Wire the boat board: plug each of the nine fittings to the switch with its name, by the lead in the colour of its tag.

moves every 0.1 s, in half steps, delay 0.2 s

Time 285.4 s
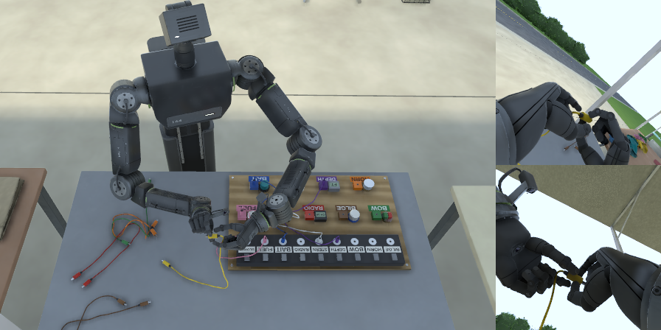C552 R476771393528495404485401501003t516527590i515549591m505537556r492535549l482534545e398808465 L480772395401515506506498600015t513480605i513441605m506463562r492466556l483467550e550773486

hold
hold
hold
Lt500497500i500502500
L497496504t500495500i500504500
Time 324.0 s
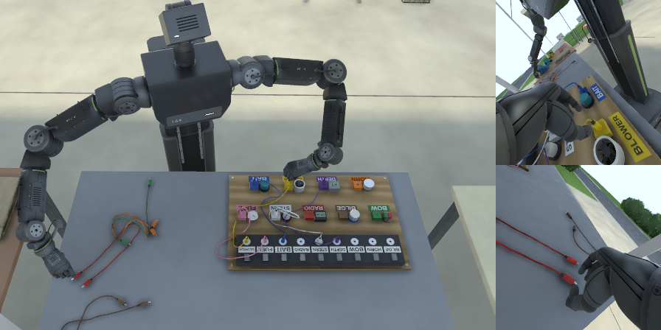C552 R353847402507600506566500425013t514521591i514558592m506537562r492534555l482533550e335771481 L546829493486599508599513507017t513482604i513441605m505464564r491466555l482467550e577755553

L476422460487478485500m500500499
L480450469489480492500
L486472479495486497500
L492488488496490499500
hold
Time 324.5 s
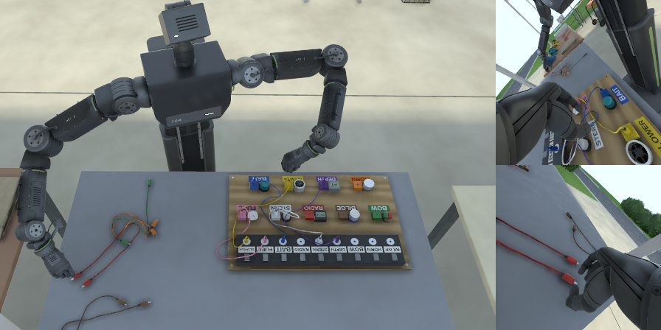C552 R353847402507600506566500425013t514521591i514558592m506537562r492534555l482533550e335771481 L542810485497600498598503517015t513480604i513442605m505463563r491466555l482467550e577744557

hold
L500498502
hold
hold
R505510495500494500500
R511520488500490500500
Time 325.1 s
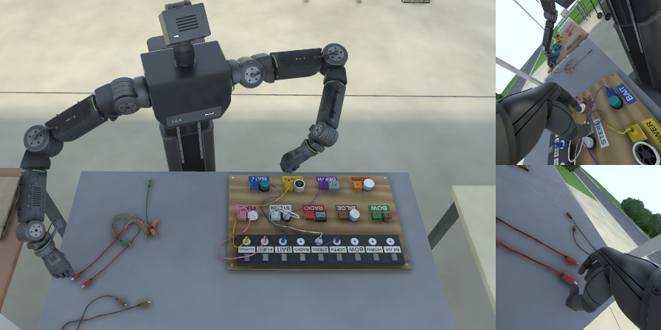C552 R353847402507600506566500425013t514521591i514558592m506537562r492534555l482533550e335771481 L541809483498600496598503522015t513480604i513442605m505463563r491466555l482467550e577744557

R513532484500490500500
R513538484
R510538490500496500500
R507536495
R505528497
